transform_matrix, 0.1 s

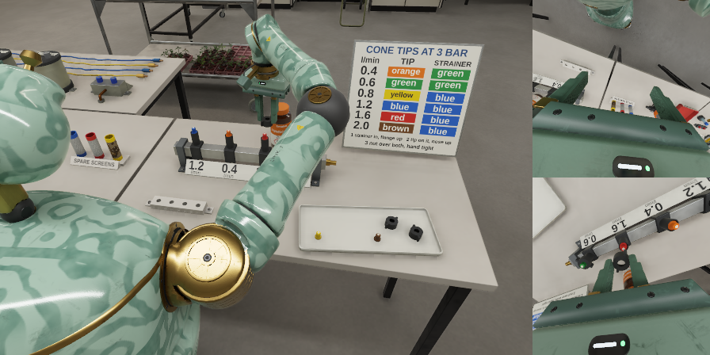R 595 -286 186, -1 0 -100, 33 95 0, 28. L 292 166 372, 1 1 -100, 0 100 1, 110. Base. Camera -195 -344 674, 75 6 -66, 5 -100 -4
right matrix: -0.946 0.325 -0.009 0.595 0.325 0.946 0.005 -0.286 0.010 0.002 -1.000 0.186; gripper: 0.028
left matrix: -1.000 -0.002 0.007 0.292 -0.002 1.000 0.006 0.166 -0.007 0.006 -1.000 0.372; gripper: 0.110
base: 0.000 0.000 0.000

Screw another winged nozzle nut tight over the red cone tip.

right matrix: -0.950 0.312 0.001 0.604 0.312 0.950 0.006 -0.280 0.001 0.006 -1.000 0.183; gripper: 0.022
left matrix: -1.000 -0.001 0.007 0.291 -0.001 1.000 0.005 0.166 -0.007 0.005 -1.000 0.372
